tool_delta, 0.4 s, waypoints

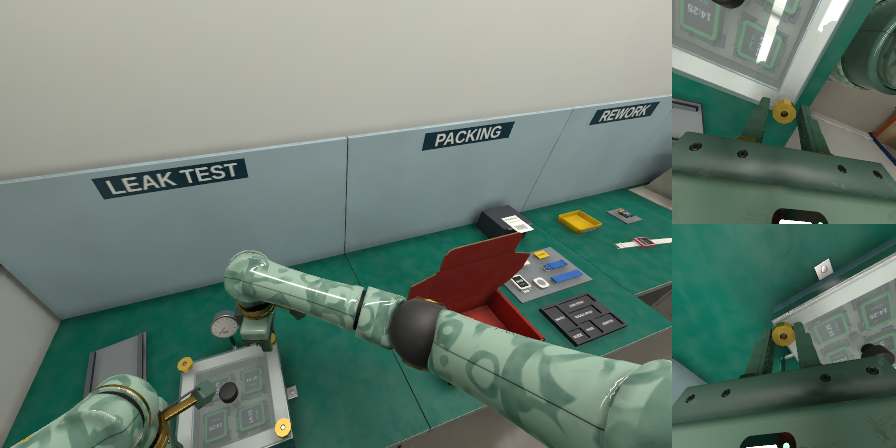R -146 582 321, 1 100 0, 2 0 -100, 26. L -253 583 107, 0 100 0, 49 0 -87, 36. Base. Camera 678, 0 63 77, 100 0 0

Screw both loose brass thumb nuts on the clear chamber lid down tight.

R502501500500500605489 L501501500500500397500 B500500500
